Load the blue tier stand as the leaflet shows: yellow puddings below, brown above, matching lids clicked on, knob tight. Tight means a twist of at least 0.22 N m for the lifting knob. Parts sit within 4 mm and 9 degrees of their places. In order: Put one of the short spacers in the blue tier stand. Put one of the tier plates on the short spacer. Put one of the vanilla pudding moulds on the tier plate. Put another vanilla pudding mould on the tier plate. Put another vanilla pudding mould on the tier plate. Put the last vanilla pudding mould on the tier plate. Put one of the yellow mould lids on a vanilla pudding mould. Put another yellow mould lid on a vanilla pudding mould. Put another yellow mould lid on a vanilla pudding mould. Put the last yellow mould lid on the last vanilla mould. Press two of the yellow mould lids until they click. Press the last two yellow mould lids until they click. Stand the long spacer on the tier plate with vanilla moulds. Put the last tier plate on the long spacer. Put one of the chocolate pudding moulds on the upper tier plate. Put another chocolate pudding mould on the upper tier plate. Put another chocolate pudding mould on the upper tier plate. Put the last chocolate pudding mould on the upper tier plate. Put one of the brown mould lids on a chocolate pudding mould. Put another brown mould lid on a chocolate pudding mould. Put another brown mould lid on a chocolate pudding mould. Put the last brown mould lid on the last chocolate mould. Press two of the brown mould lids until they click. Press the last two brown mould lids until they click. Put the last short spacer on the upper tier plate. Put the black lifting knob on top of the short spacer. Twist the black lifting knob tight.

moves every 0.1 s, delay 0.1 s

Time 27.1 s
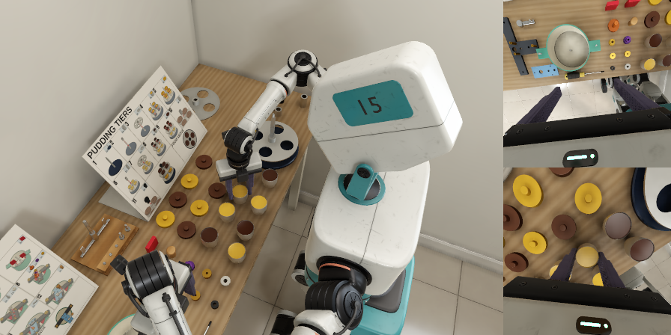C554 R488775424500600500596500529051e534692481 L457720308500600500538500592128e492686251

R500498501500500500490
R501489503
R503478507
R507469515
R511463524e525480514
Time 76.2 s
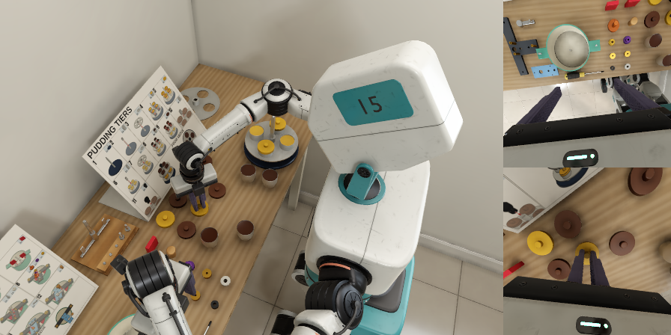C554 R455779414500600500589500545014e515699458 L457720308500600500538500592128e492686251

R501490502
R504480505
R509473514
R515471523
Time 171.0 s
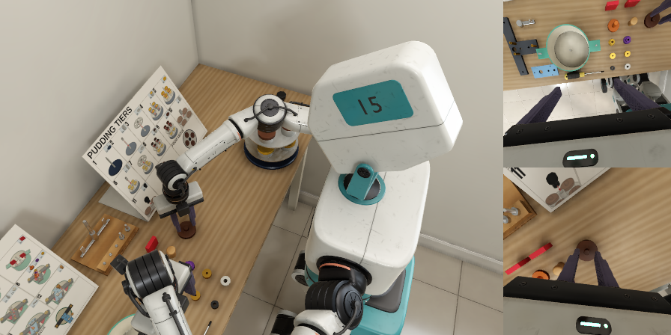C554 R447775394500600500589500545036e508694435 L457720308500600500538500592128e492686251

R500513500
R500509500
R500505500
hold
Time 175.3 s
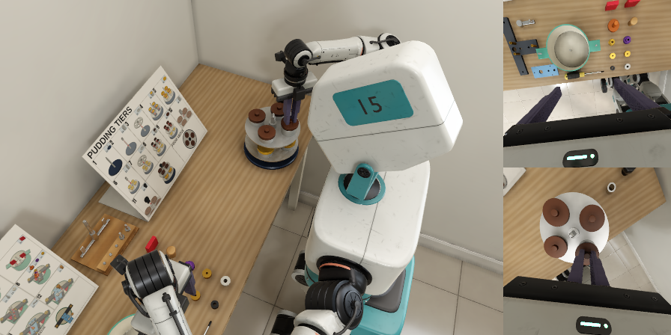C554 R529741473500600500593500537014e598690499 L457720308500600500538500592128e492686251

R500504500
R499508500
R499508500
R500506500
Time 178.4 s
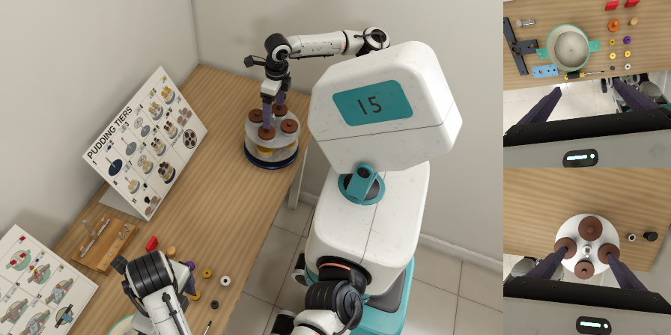C554 R515741479500600500540500592105e587685499 L457720308500600500538500592128e492686251

R500503500501499501500
R500506500
R501508501
R500508501
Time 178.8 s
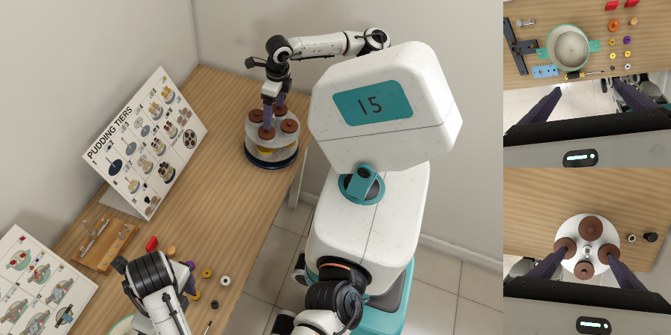C554 R515742479499600501539500592105e588686499 L457720308500600500538500592128e492686251

R500510500
R501514500
R501518500
R501521501
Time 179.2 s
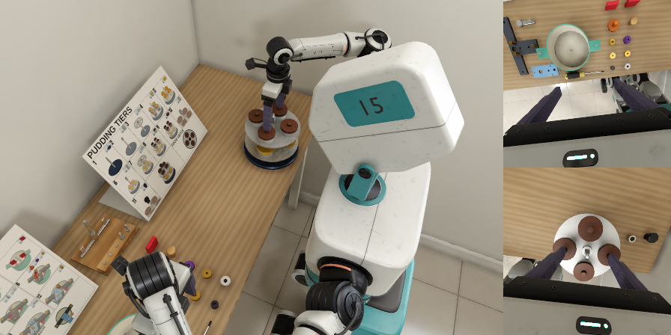C554 R515743479498600501539500592105e588686499 L457720307500600500538500592128e492686251

R501522501
hold
hold
R501514501
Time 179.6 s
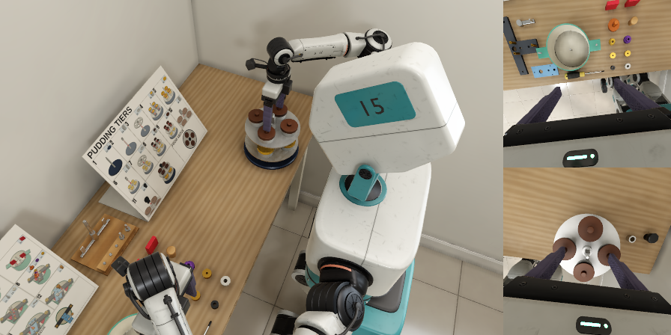C554 R515743479498600501539500592105e588686499 L457720307500600500538500592128e492686251

R501506501
R501499501
R501492500500503499500
R500491500500522500500e499494499
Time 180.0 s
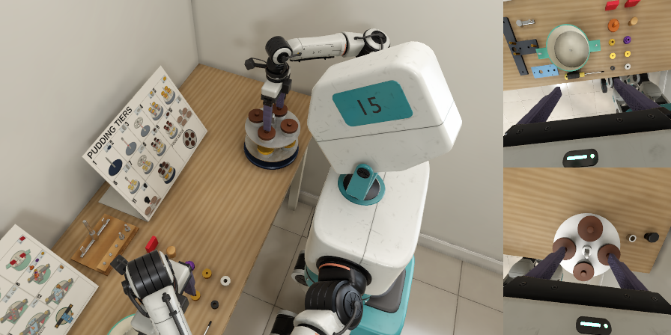C554 R516741479500600500541500591105e587686499 L457720308500600500538500592128e492686251

R499496500500541500500e501493499
R500500500500549500500
R500500500500551500500
R500500500500551500500
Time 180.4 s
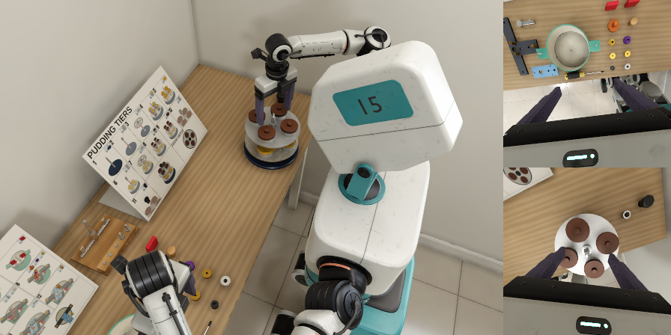C554 R515740479500600500590500543105e587684499 L457720308500600500538500592128e492686251

R500500500500551500500e500496499
R500500500500551500500
R500501500500547500500
R500504500500529500500
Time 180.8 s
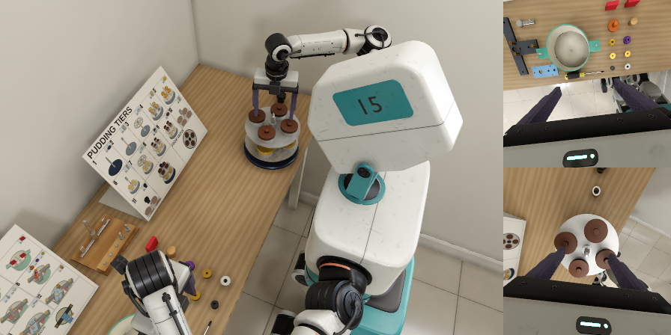C554 R515740479501600500595499469105e587683498 L457720308500600500538500592128e492686251

R500506500
R501508500500501500500
R500509500
R500510500
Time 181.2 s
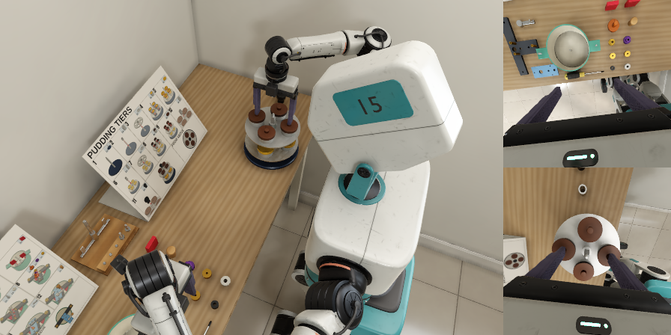C554 R516742479500600500592500461105e587684499 L457720308500600500538500592128e492686251

R500514500
R500518500
R500522501
R501522501
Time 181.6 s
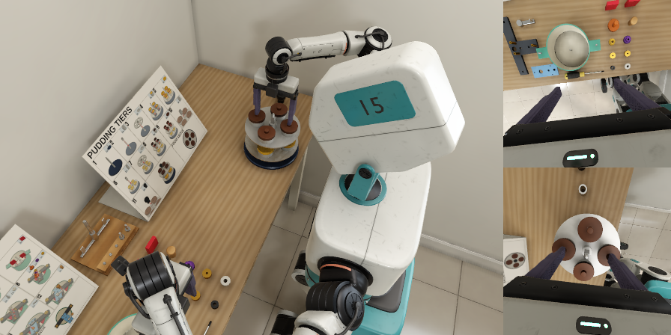C554 R515743479500600501592501461105e587684499 L457720307500600500538500592128e492686251

R501521500
R500514501
R500506501
R500499500
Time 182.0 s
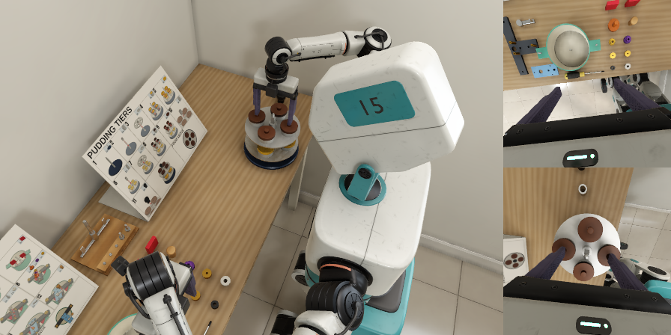C554 R515743479501600500592500461104e587685499 L457720308500600500538500592128e493686251

R501492500e502495499
R500491500e502494499
hold
hold
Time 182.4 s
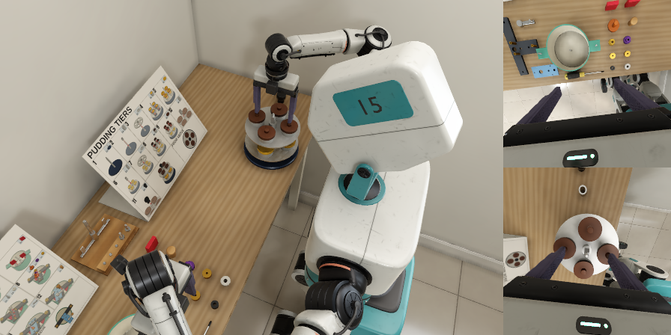C554 R515740479500600500592500461105e587683498 L457720308500600500538500592128e492686251

hold
R501492503
R502485509500499500500
R504487523500498500500
R507495537500497500500
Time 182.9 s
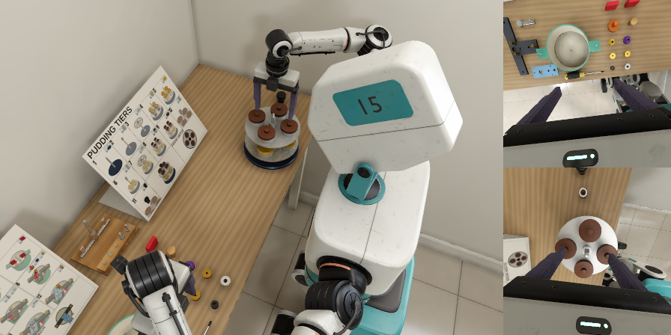C554 R516736482500600500593500462105e589683498 L457720308500600500538500592128e492686251

R508504543500497500500
R508511544500496500460
R508517543501495500460
R507522541501495500460
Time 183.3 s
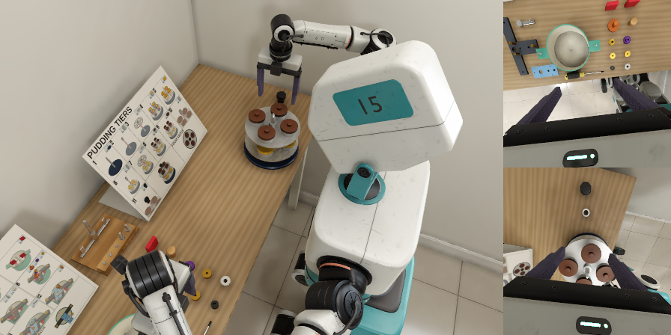C554 R520739501500600499595500467105e593688499 L457720308500600500538500592128e492686251

R506528538501496500500e507506500
R506533533501496500460
R505538526501497500476
R504542520501498500500
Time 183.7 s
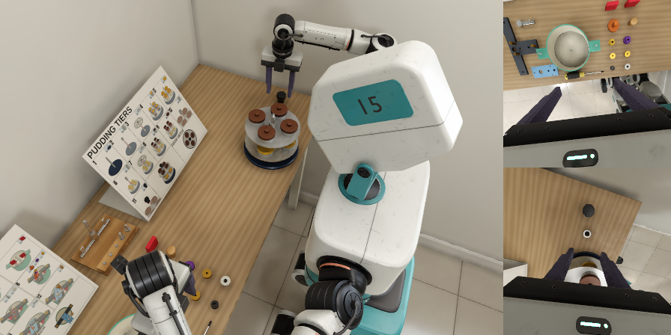C554 R522752517501600499596499474065e595692499 L457720308500600500538500592128e492686251

R502541513501498501500
R501537507500498501500
R500528503
R500518501500499500500
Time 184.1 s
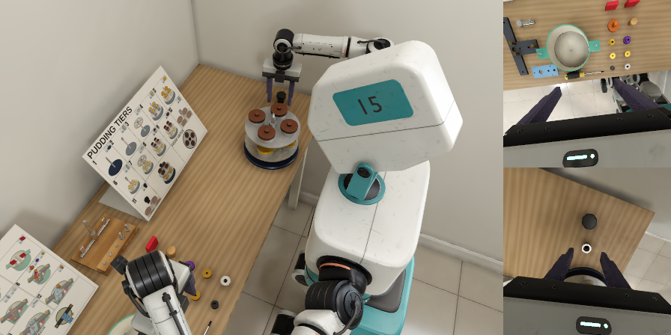C554 R523769522500600499597500477065e595695500 L457720308500600500538500592128e492686251

R500509500
hold
hold
hold
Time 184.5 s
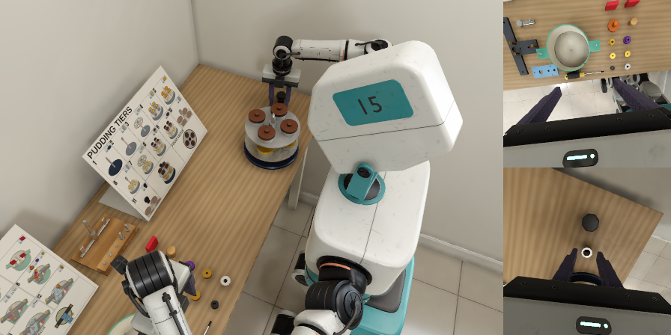C554 R523772522500600500597500477047e594696500 L457720308500600500538500592128e492686251

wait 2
R500508500
R500515500
R500516500
R499512500
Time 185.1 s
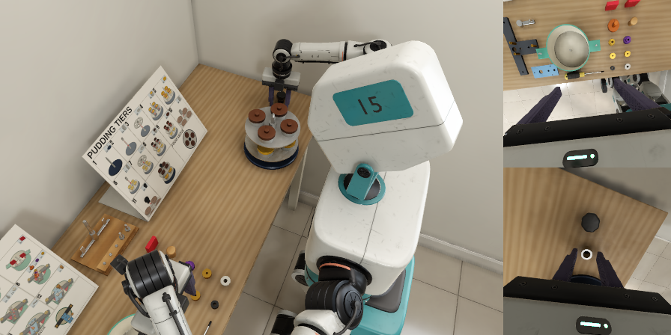C554 R523777522500600499597499477047e594696500 L457720308500600500538500592128e492686251

R499506500
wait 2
R500500500500500500460
R500500500500500500460
R500500500500500500460
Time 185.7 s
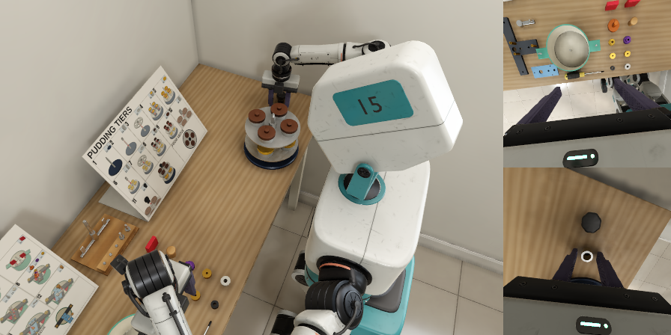C554 R523779522500600500597500477047e593697500 L457720308500600500538500592128e492686251

hold
R500500500500500500460
R500500500500500500474
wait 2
R500494500
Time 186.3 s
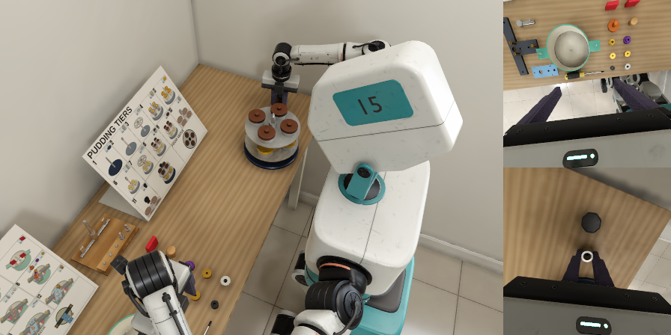C554 R523779522500600500597500477025e593697500 L457720308500600500538500592128e492686251

R500484500
R500470500
R500458499e503492499
R499451495e501490499
